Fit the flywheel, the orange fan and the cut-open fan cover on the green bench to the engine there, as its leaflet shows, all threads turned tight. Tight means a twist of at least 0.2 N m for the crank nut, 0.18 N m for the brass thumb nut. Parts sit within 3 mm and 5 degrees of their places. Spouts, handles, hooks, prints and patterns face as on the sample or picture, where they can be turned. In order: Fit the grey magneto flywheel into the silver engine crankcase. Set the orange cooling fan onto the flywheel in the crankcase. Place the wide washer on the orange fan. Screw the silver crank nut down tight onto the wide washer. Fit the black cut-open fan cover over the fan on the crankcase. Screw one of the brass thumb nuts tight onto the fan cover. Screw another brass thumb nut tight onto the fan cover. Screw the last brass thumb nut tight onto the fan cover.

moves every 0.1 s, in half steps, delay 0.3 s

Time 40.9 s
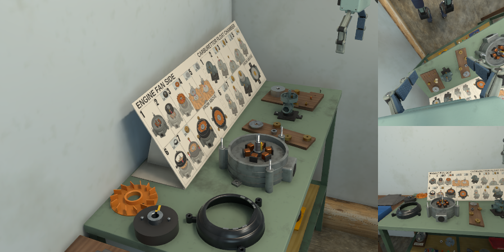C530 R623622574499600500434500425138e677520513

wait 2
B501502501
B502506503
B504510504
B505514506
B506518508
B507521509
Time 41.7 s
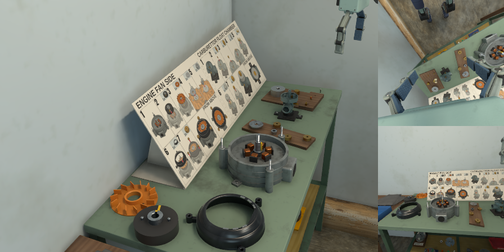C530 R620622573499600500435499424138e675520511

B509524510
B510527512
B511529513
B511532514
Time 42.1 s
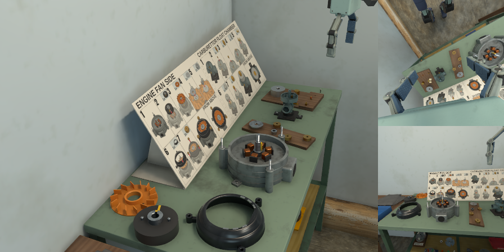C530 R612622567499600500437499423138e669520508

B512535515
B513536516
B514537516
B514538517
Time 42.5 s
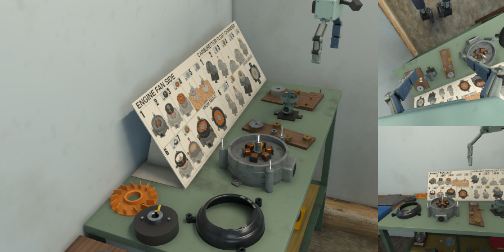C530 R594622554499600500440500420138e653520497

B514539517
B513539517
B514539517
B514538516
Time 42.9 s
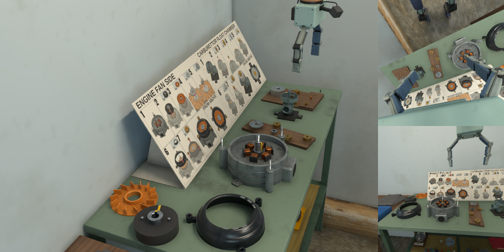C530 R578622542499600500444500417138e641520489

B513537516
B512535515
B512533515
B511531514
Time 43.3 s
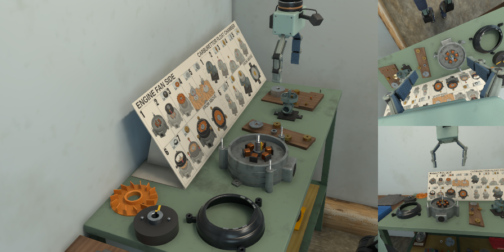C530 R560622527499600500448500414138e626520477

B510528512
B509525511
B508523510
B507519508
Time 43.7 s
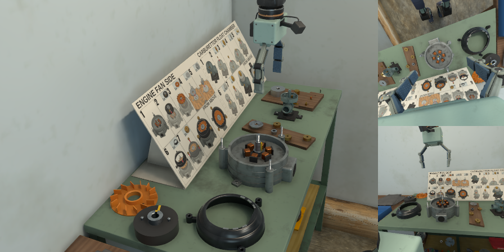C530 R546622513499600500452500412138e614520465

B506516507
B505512505
B503508504
B501504502
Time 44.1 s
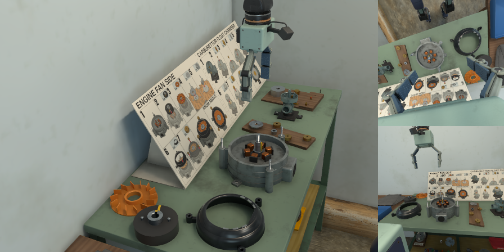C530 R537622503499600500454500411138e605520457

hold
hold
hold
hold
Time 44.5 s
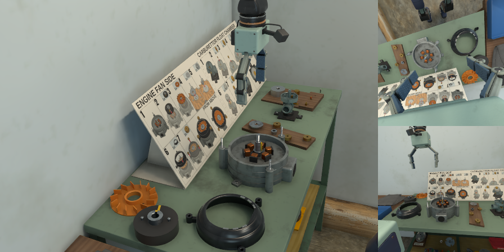C530 R534622500499600500455500411138e602520454

hold
R487510492500500500460
R471520483500500500460
R450534473500498500460
R437544467500498500460
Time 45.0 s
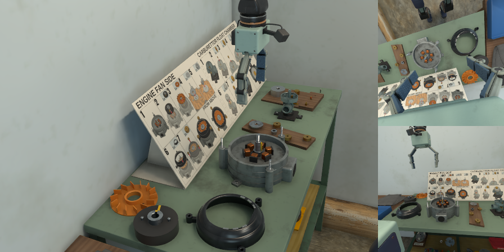C530 R534622500499600500455500411138e602520454

R432550462500498500460
R426552457500498500460
R424552458500498502474
R424552458
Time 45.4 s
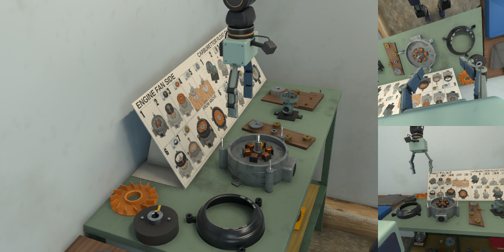C530 R524629495500600500456500410099e594523455

R424554458
R424554458500498502500
R424552458
R424552458502498502500
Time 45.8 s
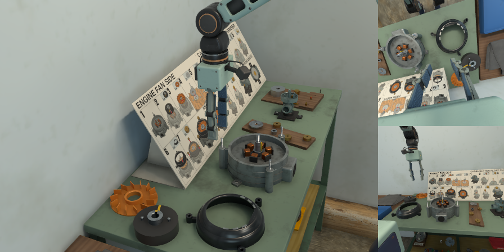C530 R508640486500600500457499410059e580530454

R426552459502498502500
R426554459500498502500
R426554461500498502500
R426552459500496502500
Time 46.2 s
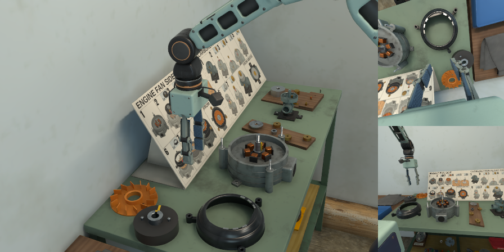C530 R490653475500600500459500409059e562544452

R428552459
R437552467
R457546478
R476536488
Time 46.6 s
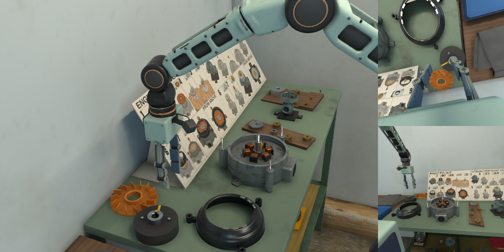C530 R475663467500600500460500408059e553555450

R490518496
R498506500
hold
hold
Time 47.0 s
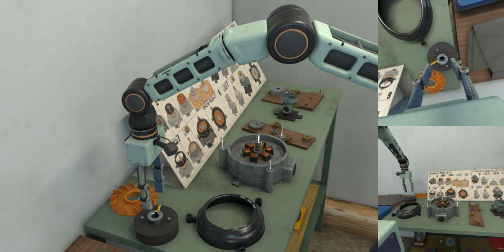C530 R466673462500600500461500408059e545568449

hold
hold
E492501
E470505
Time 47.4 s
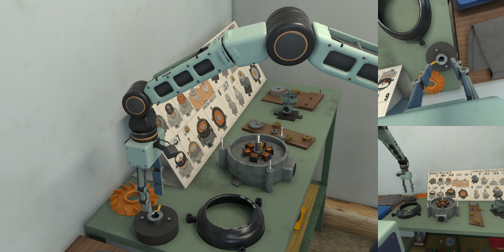C530 R465674461499600500461499408059e545568449

E437511
E404518
E379522
E367524
E370524
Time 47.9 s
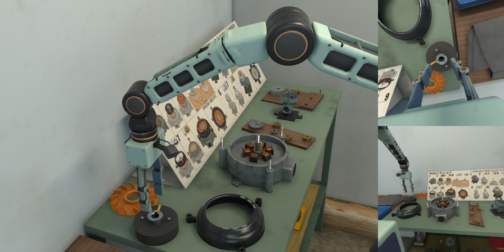C530 R465674461499600500461499408059e545568449

E387521
E418515
hold
hold
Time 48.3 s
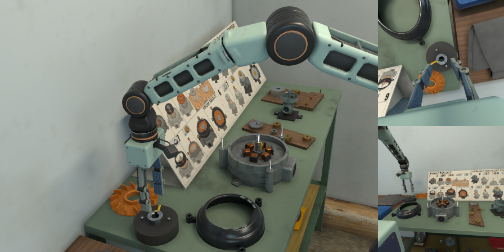C530 R465674461499600500461499408059e545568449

hold
hold
hold
hold
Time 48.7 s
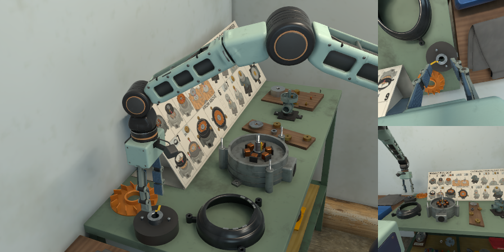C530 R465674461499600500461499408059e545568449

hold
R500520497
R500542494
R500552494
R500548497500502500500
R501540499
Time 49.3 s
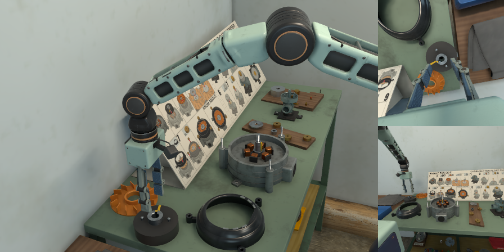C530 R465675461499600500461499408059e545569449

R500530500
R500516500
hold
hold
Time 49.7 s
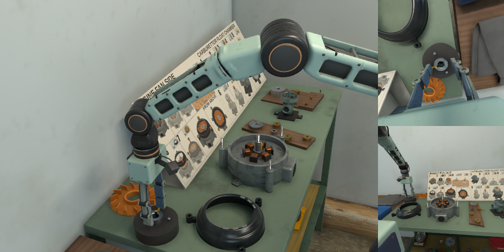C530 R465686461499600500460499408059e543575449

hold
R500498500500500500469
hold
R500500500
hold
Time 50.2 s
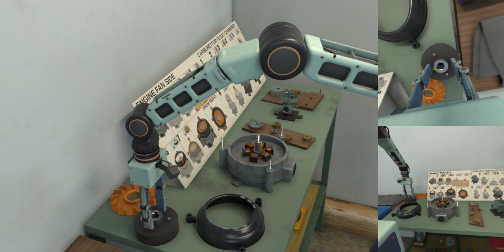C530 R465688461499600500460499408059e542576449

hold
hold
hold
hold
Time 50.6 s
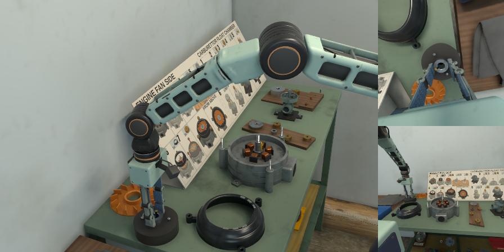C530 R466688461499600500460499408041e542576449

R500482500
R503462503
R518434519501508501500
R537418533501516501500
R550420541500526500500
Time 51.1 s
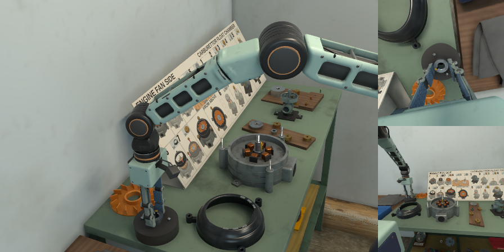C530 R466687460500600499460499408041e543574449

R549438539500534500500
R549452539500538500500
R549460537500536500500
R547462538500536500500
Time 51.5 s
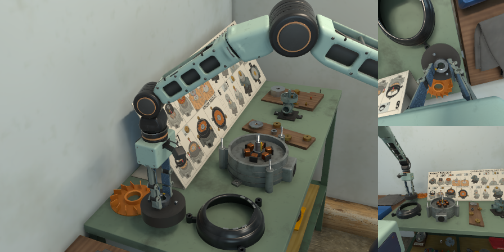C530 R474674467499600500446499416041e550559450

R549462539501538499500e524466496
R549462539501536499500
R549462537500536500500
R549462537500536500500
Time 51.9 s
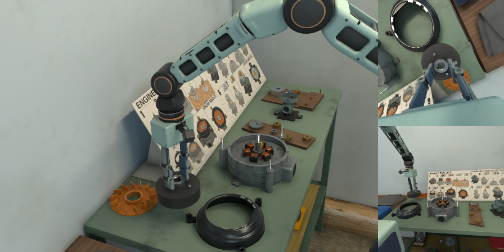C530 R483668475499600500427499431041e555552451

R549462539500536500500
R547464538500536500500
R549464537500536500500
R550464538501536499500
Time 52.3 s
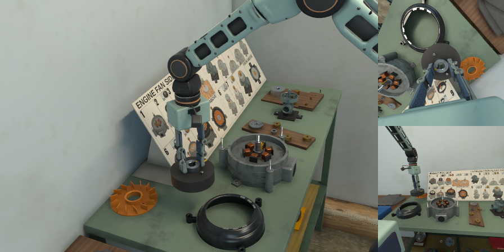C530 R494661485499600500409499458041e563544452

R550462538501538499500
R549464537500536500500
R549466539500536500500
R550468541500536500500
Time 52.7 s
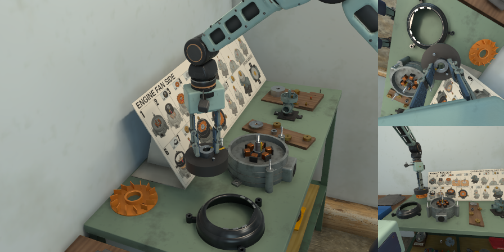C530 R503656492499600500402499481041e567539452

R551470539500536500500
R551474539500536500500
R553476541500538500500
R553478541500538500500
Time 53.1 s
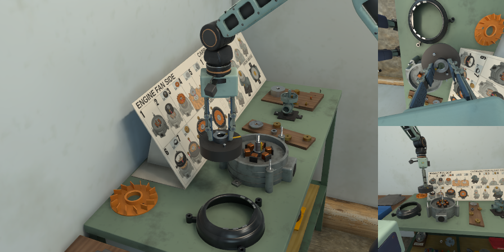C530 R515650502499600500401499512041e574534454

R553480541501536499500
R553486541501536499500
R553492541500536500500
R558494547501532501500
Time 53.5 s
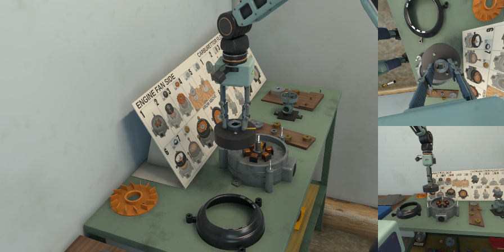C530 R525648510499600500407499537041e577532455

R558500547501526501500
R542510532501518499500
R521518513
R504510502
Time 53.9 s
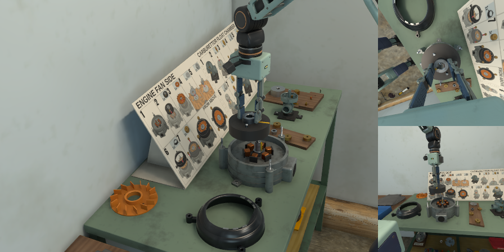C530 R536648519499600501420499560041e580531458

R501496499500500500500
hold
hold
hold
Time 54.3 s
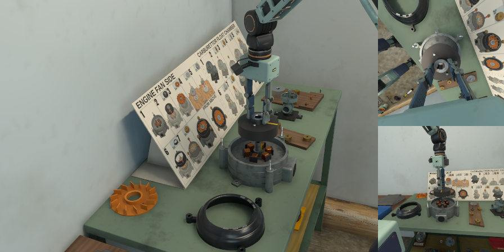C530 R542652524499600501425499566041e578532461

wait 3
R503488497
hold
R501490499
hold
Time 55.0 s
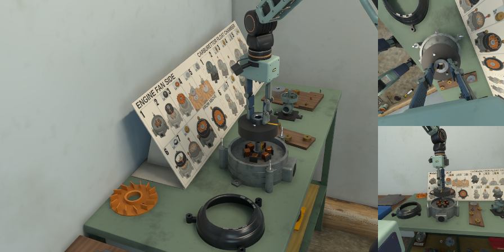C530 R542652524499600501425499566041e579532461

R500498500
R501512499e486510502
R501526499
R501536499
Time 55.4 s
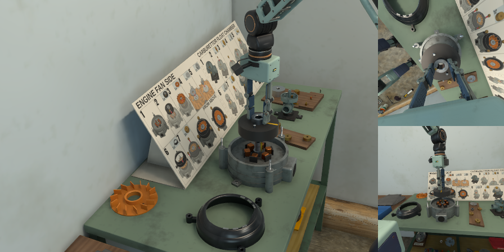C530 R542652524499600501425499566041e579532461

R501538499
R503538500
R501534499
R501528499
